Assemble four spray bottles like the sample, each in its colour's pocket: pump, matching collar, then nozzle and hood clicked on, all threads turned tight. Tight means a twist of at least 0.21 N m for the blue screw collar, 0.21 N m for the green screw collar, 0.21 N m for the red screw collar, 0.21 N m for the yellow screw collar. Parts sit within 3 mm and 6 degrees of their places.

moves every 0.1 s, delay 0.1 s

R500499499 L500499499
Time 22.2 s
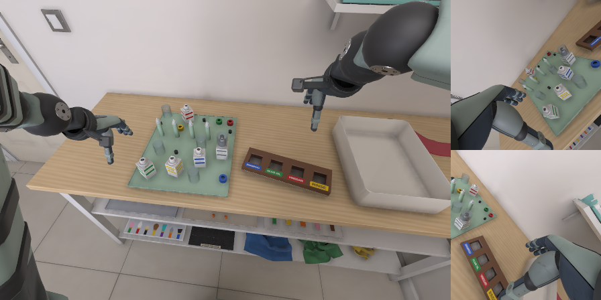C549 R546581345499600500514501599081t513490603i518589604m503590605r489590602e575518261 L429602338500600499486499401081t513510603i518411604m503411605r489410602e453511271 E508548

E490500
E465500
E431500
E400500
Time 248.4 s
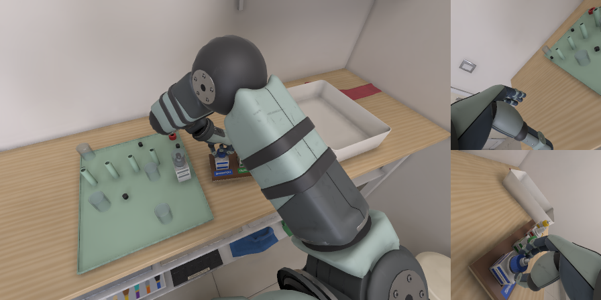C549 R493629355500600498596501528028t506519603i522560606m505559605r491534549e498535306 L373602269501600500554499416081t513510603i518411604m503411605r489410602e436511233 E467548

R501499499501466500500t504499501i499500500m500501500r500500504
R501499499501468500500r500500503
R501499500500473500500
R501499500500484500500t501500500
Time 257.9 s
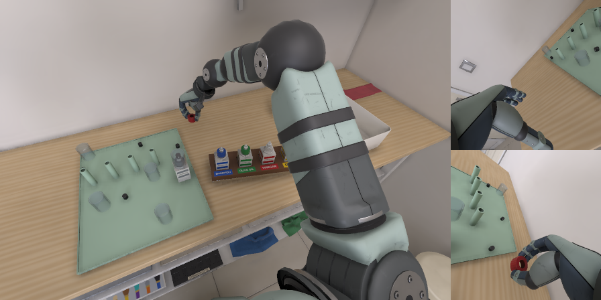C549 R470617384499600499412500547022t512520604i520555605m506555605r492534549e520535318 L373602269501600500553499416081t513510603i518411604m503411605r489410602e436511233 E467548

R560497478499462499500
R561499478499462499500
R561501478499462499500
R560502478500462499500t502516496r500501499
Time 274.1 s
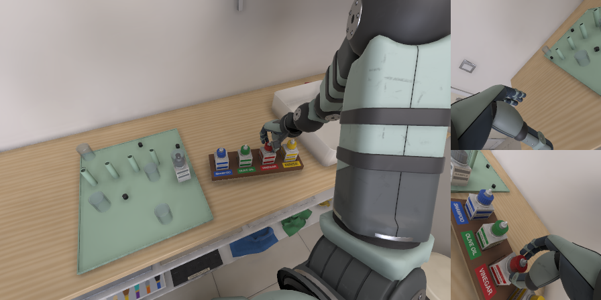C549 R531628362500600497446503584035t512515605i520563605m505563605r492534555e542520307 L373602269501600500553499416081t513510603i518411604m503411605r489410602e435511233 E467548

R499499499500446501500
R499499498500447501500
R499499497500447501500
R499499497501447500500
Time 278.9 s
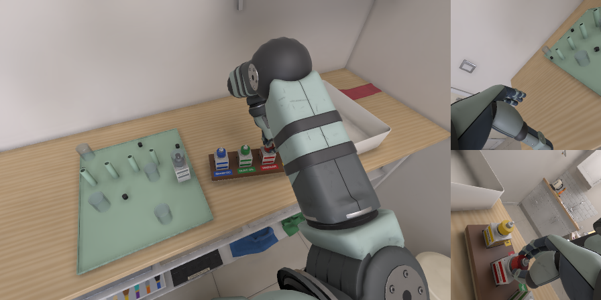C549 R531629361500600499557499418021t512523604i521556605m505557605r492536547e517542321 L373602268501600500553499416081t513510603i518411604m503411605r489410602e435511232 E467548

hold
hold
Rt502515496i498492498m500494498
R501499499t501506499i499497499m500498499
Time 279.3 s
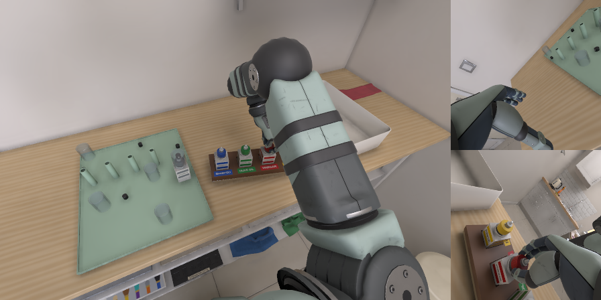C549 R531629361500600499557499418021t514523604i521556605m505557605r492536547e517542321 L373602269501600500554499416081t513510603i518411604m503411605r489410602e436511233 E467548

Rt500499500i500501500m500501500
R501500499500498500500
R501500498500484500500i500501500m500501500
R500499498500467500500t500500499i500501500m500501500
R500498498500456500500t500498500i500503500m500503500
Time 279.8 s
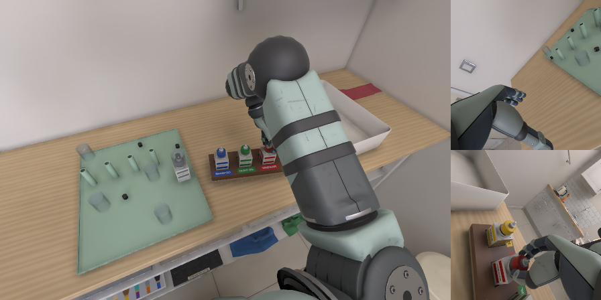C549 R532629361500600499570499428025t514520604i520558605m505558605r492536547e515541320 L373602269501600500553499416081t513510603i518411604m503411605r489410602e435511232 E467548

R500499498500450500500t500494500i500505500m500506500r500499502
R500499498501448500500t499494500r500499504
R500499498501448500500t499497500m500502500r500500505
R501499499500447500500r500499505
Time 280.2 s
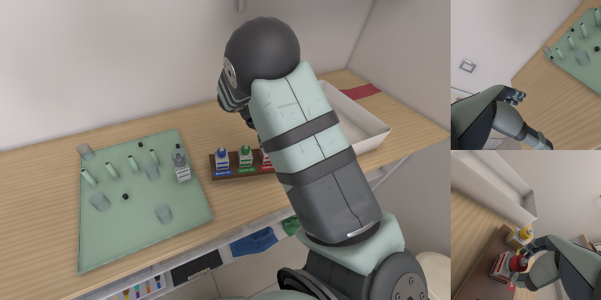C549 R532629361500600499600500494035t513515604i521563605m505564605r492535549e507533310 L373602269501600500554499416081t513510603i518411604m503411605r489410602e436511233 E467548

R501499500500447500500r500499504e496483478
R501499501500448501500r500499504
R500499501500448501500i499500500
R501499501500447500500
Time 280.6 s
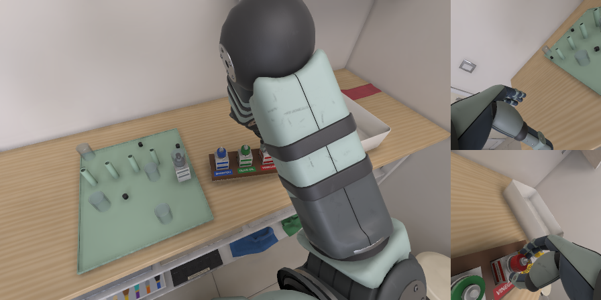C549 R531628361499600498575502567035t513515604i520563605m505563605r492534555e506524301 L373602269501600500553499416081t513510603i518411604m503411605r489410602e436511233 E467548

R502499501500447500500
R501500501500448501500e539491509
R501500501500449501500e527500513
R500499501500448500500e531506517
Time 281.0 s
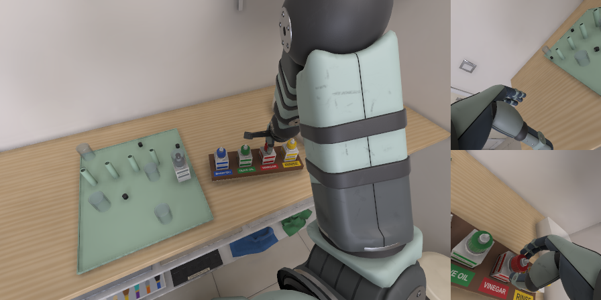C549 R531628361500600497507503600035t513515604i520563605m505563605r492534555e520519302 L373602269501600500553499416081t513510603i518411604m503411605r489410602e435511233 E467548

R500498501500447500500
R500499500500446501500
R501499499500446501500e539517521
R501500498500446501500
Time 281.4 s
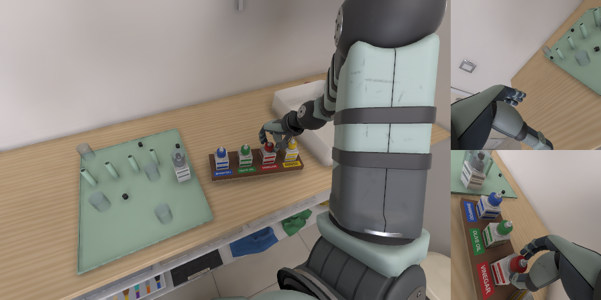C549 R531628362500600497435502576035t513515604i520563605m505563605r492534555e538521309 L373602269501600500553499415081t513510603i518411604m503411605r489410602e435511233 E467548

R499499498500447501500e526524520
R499499498500447501500
R499499498501447501500
R499500497501447501500
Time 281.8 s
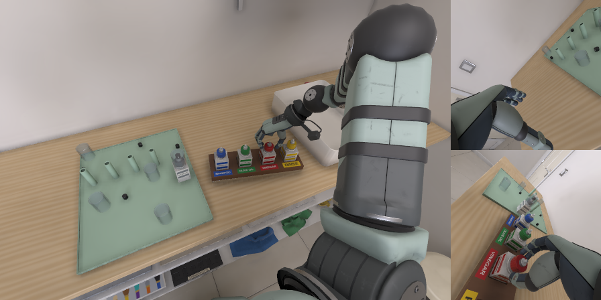C549 R531628362500600498400500507035t513515604i520563605m505563605r492534556e548531317 L373602269501600500553499416081t513510603i518411604m503411605r489410602e435511233 E467548

R499500497500448500500
R500499497500452500500
R500499498501459500500e505524512
R500499498501476500500
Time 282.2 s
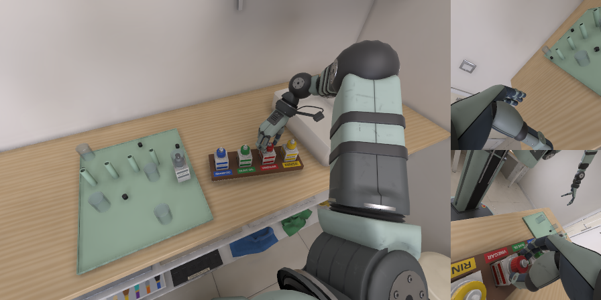C549 R531628361499600499422499438035t513515604i520563605m505563605r492534556e551544325 L373602269501600500553499416081t513510603i518411604m503411605r489410602e435511232 E467548

R500498498500491500500
hold
hold
hold
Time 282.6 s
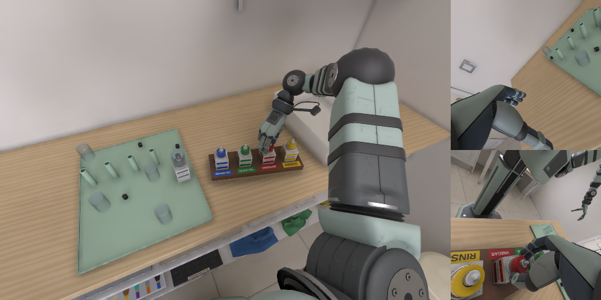C549 R531628361499600499432499427035t513515604i520563605m505563605r492534556e551548326 L373602269501600500554499416081t513510603i518411604m503411605r489410602e435511233 E467548

hold
R499499498
R498499497
hold
hold
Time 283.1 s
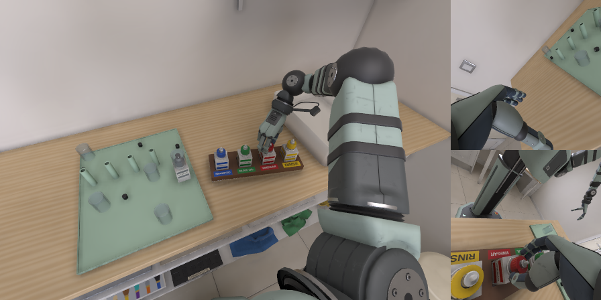C549 R530628361499600499432499427035t513515604i520563605m505563605r492534556e551548326 L373602269501600500553499416081t513510603i518411604m503411605r489410602e435511233 E467548

hold
R500499499t500503500i500497500m500498500
Rt500505500i500495500m500494500
R501500499m500496500
Rt500504500i500495500m500496500
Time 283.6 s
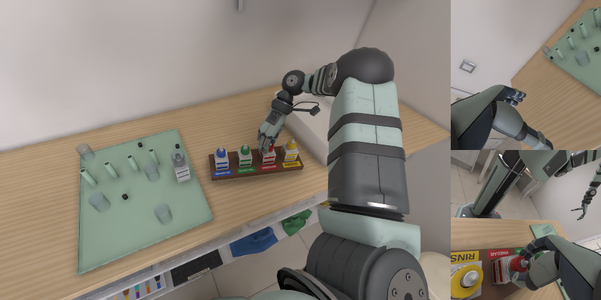C549 R530628361499600499432499427029t513518604i520560605m505560605r492534556e551548326 L373602269501600500553499416081t513510603i518411604m503411605r489410602e435511233 E467548

Rt500503500i500495500m500496500
R499499498501503500500t500499500
R499499499500517500500t500502500i500499500m500499500
R500499499500532500500t501511498i500496499m500497499r500500498
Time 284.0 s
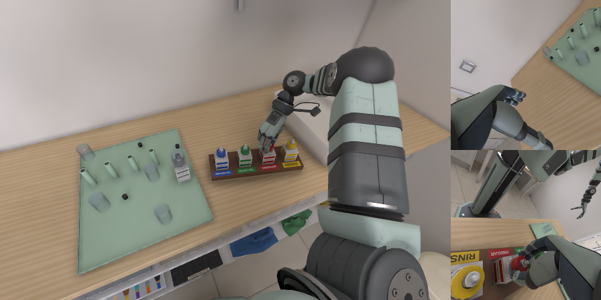C549 R530628361499600500428499430025t513519604i520556606m505556605r492534556e551547326 L373602269501600500554499416081t513510603i518411604m503411605r489410602e435511233 E467548

R501499499500544500500t502519495i499493498m500495498
R500499499500550499500t502520494i499491497m500493497r500500497
R500499500499553499500t503520494i498489497m500490496
R500498500500553499500r500500498
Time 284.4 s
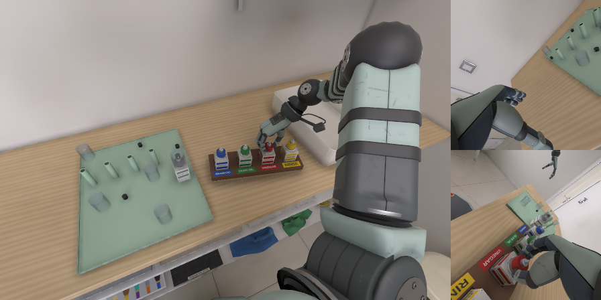C549 R531629361500600498401500489022t512522604i520556605m505557605r492534553e550537321 L373602269501600500554499416081t513510603i518411604m503411605r489410602e435511233 E467548

R500499500500552500500r500500498
R500499500500552500500r500500498
R500499500501553499500
R500499499501553499500m499491497r500500498
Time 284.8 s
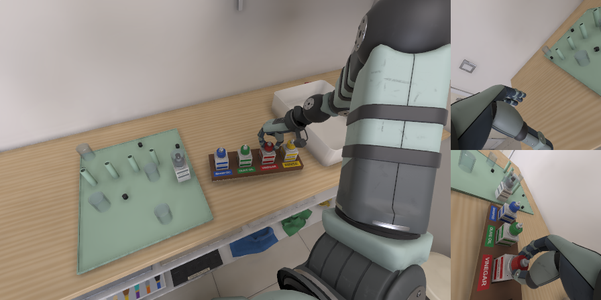C549 R531629362500600497422502563022t512522604i520556605m506556605r492534551e547526312 L373602269501600500554499416081t513510603i518411604m503411605r489410602e435511233 E467548

R500499499501551499500
R500500499501550499500e452491486
R500500498501550500500t504519494r500501498e450497486
R500499498501549500500e456501488
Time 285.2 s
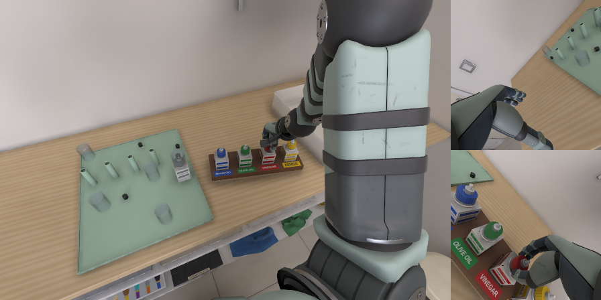C549 R531629361500600498487502599021t512522604i520556605m505556605r492534549e531519305 L373602269501600500554499416081t513510603i518411604m503411605r489410602e435511233 E467548

R500499499501550500500
R501499499501552500500
R500500499501553500500r500501499
R500500498501554500500
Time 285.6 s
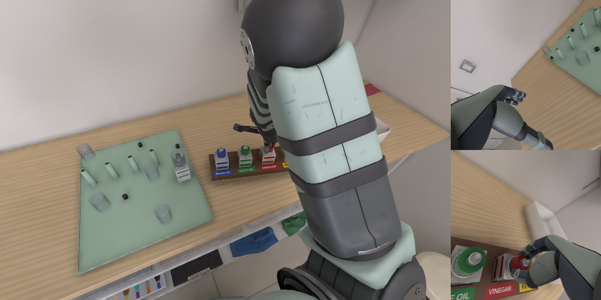C549 R531629361500600499557501582021t513522604i520556605m505556605r492535547e511521300 L373602269501600500554499416081t513510603i518411604m503411605r489410602e435511233 E467548

R500499498500554500500
R501500499500553501500
R501500499500553501500
R501500499500553500500
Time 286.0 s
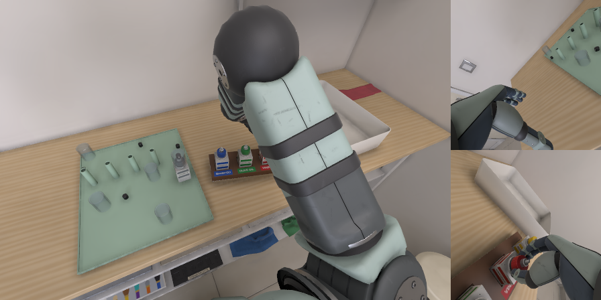C549 R531629361500600500599500517021t513522604i520556605m505556605r492536547e505528304 L373602269501600500554499416081t513510603i518411604m503411605r489410602e436511233 E467548

R501500499499553500500
R501500499499553500500
R501500499500549500500
R501500499500543500500
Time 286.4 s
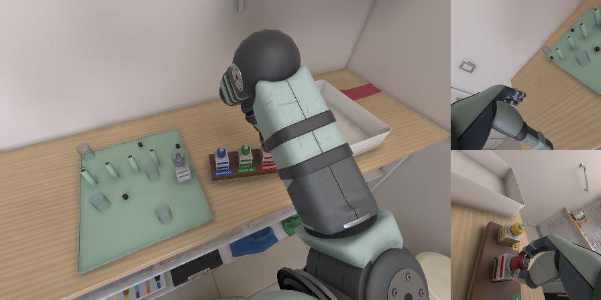C549 R531629361500600499581499442021t513522604i520556605m505556605r492536547e510538316 L373602269501600500553499416081t513510603i518411604m503411605r489410602e436511233 E467548

R501499499500529501500
R500499498500512501500
hold
hold
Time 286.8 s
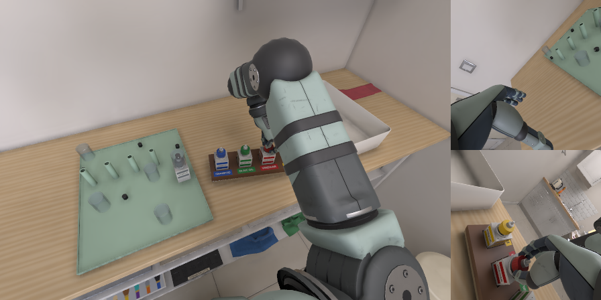C549 R531629361500600499557500418021t510522604i520555605m505557605r492536547e517542321 L373602269501600500554499416081t513510603i518411604m503411605r489410602e435511232 E467548

Rt508519494m500490496
R500500499t507518495i498491497m500491497
Rt503508499i499496499m500496499
R500499499500501500500t499500500i500501500m499500500
Rt500499500m499501500
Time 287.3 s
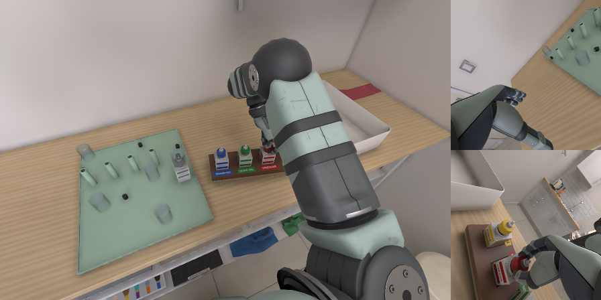C549 R532629361500600499558499418022t509521604i520555605m506557605r492536547e517543322 L373602269501600500554499416081t513510603i518411604m503411605r489410602e435511233 E467548

Ri500501500
R500500498500490500500t501500500i500501500m500501500
R500499498500476500500t501499500i500502500m500502500
R500498498500466500500t501495500i500507500m500506500r500499501
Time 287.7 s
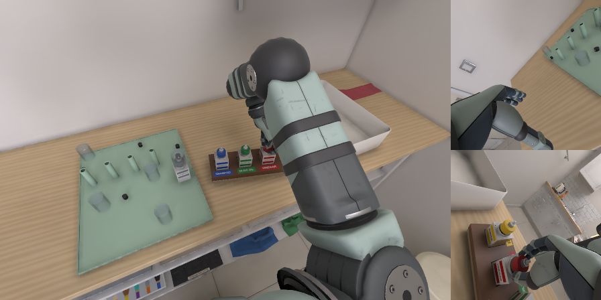C549 R531630361500600499566499424026t509520604i520557606m505558605r492536547e516542321 L373602269501600500553499416081t513510603i518411604m503411605r489410602e435511232 E467548

R500498498501460500500t502495500m500505500r500499504
R500499498501457500500i500504500m500503500
R500499498500456500500t502499500r500499505
R500499499500456500500r500499505e485485477
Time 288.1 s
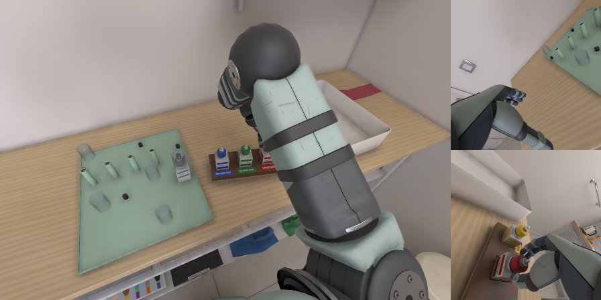C549 R531629361500600499597500475036t511515604i520563606m505563606r492535550e509535313 L373602269501600500554499416081t513510603i518411604m503411605r489410602e436511233 E467548

R501499500501456500500
R501499499501460500500t501500500r500500503
R500499499501465500500
R500500500500476500500r500500501
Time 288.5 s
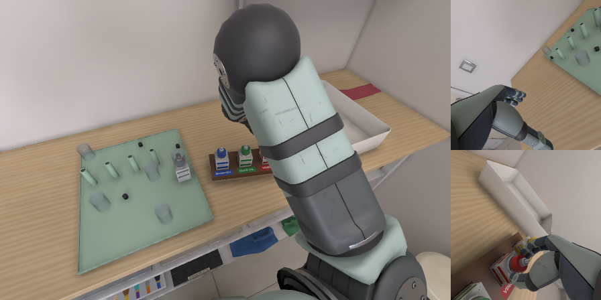C549 R531629361500600499593501536036t512515604i520563606m505563606r492534555e505528304 L373602269501600500554499416081t513510603i518411604m503411605r489410602e436511233 E467548

hold
hold
hold
R501499499
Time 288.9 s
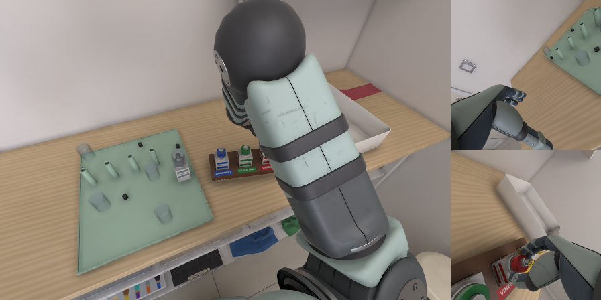C549 R531629361500600499587501550036t513515604i520563606m505563606r492534555e505526302 L373602269501600500553499416081t513510603i518411604m503411605r489410602e435511233 E467548

hold
hold
R502499500
R502499500
hold
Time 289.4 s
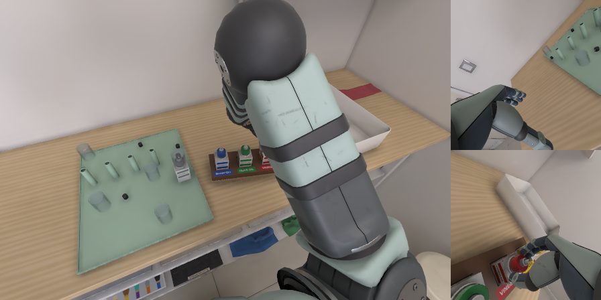C549 R531629361500600499587501549036t513515604i520563606m505563606r492534555e505526302 L373602269501600500554499416081t513510603i518411604m503411605r489410602e436511233 E467548

hold
R501499499501500500500t500502500i500497500m500497500
R500498499t500506500i500493500m500494500
Rt500509500i500490500m500491500
